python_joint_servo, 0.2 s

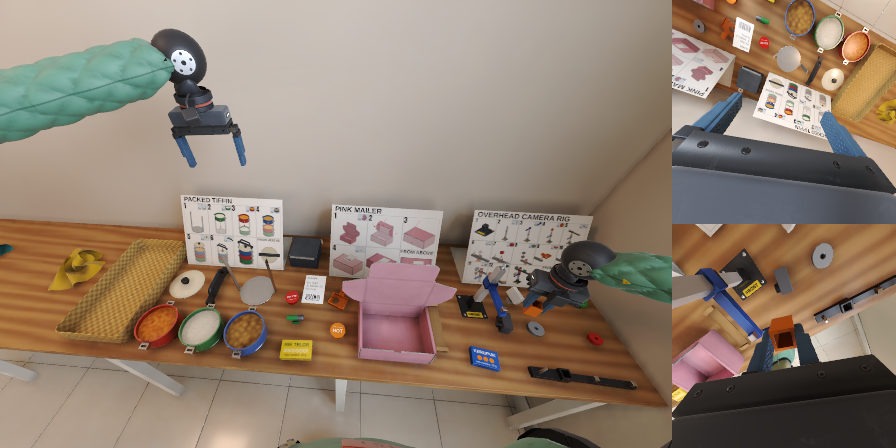R joints 76 98 -106 125 -106 65 58, 445 -591 220, 1 0 -100, -48 -88 -1, 29. L joints 97 54 -85 114 98 -98 61, 698 243 566, 0 0 -100, 0 100 0, 110. Torso joints 861. Base. Camera 142 -9 865, 72 -5 -69, -7 -100 0
right.servo_j([1.334, 1.710, -1.844, 2.175, -1.855, 1.128, 1.020])
right.gripper.move(0.029)
left.servo_j([1.697, 0.939, -1.476, 1.983, 1.716, -1.719, 1.059])
left.gripper.move(0.110)
torso.move(0.861)
base.move(0.000, 0.000, 0.000)

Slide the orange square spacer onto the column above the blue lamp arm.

right.servo_j([1.364, 1.693, -1.754, 2.189, -1.786, 1.231, 0.894])
right.gripper.move(0.000)
